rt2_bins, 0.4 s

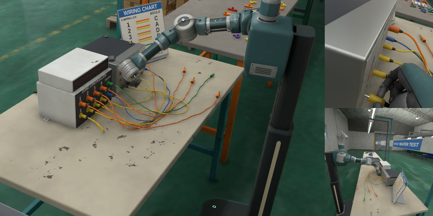R 655 -104 893, 37 -14 -92, -28 -96 4, 1, tips 18 35 106, 19 56 109, 6 45 63, -10 43 56, -22 42 51. Base. Camera 108 1688 1948, 16 -83 -53, -97 -24 7

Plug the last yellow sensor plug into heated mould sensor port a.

0 134 130 128 128 128 128 255 128 128 128 128 128 128 128 128 128 128 128 128 128 128 128 128 128 128
